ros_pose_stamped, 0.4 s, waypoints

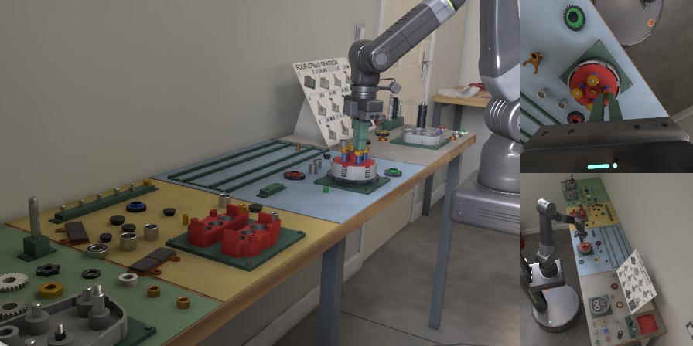R 390 208 960, 0 0 -100, -82 57 0, 8. Base. Camera -148 1552 1283, 51 -82 -27, -84 -53 3
pose: {position: {x: 0.3899, y: 0.2076, z: 0.9599}, orientation: {x: 0.465, y: -0.885, z: 0.001, w: 0.001}}
gripper: {position: 0.0078}
base: {forward: 0.0000, left: 0.0000, turn_left: 0.000}

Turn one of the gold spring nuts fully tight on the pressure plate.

pose: {position: {x: 0.3897, y: 0.2072, z: 0.9639}, orientation: {x: 0.465, y: -0.885, z: 0.001, w: 0.000}}
gripper: {position: 0.0089}
base: {forward: 0.0000, left: -0.0001, turn_left: 0.000}
